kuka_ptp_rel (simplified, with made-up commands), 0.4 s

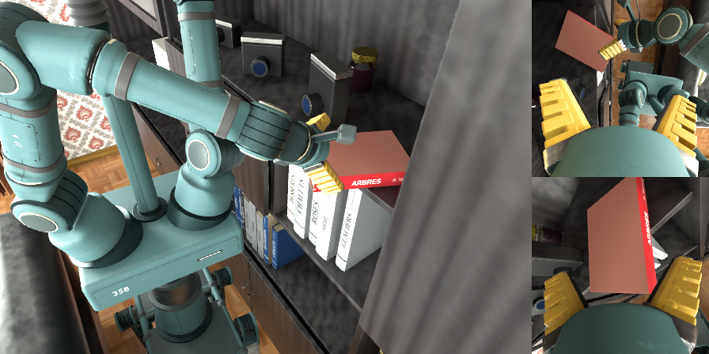R joints -57 31 -4 101 49 38 140, 318 317 438, -16 77 -61, 80 -26 -54, 87. L joints 25 -31 24 81 -8 110 -9, 226 269 703, 27 2 -96, 0 -100 -2, 87. Torso joints 183. Camera 740 -25 851, -67 33 -66, 45 89 -1

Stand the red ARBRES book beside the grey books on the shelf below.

R: PTP_REL {A1 9.67, A2 1.69, A3 3.88, A4 1.18, A5 9.96, A6 10.49, A7 -3.75}
